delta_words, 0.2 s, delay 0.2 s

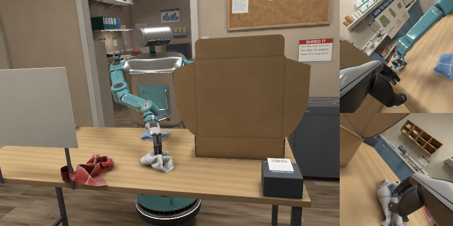R -84 496 1160, 3 96 -28, 12 -28 -95, 19, tips 16 33 123, 21 65 124, 4 69 124. L 78 323 1378, -1 100 0, 59 0 81, 35, tips 15 -21 124, 21 -72 126, 4 -72 125. Base. Camera 536, -2 27 96, 100 7 0

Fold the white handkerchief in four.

R up 2 close 8t500504499i500496499m500496500 L right 0 close 1t500500500i500501500m500501500 B500500500
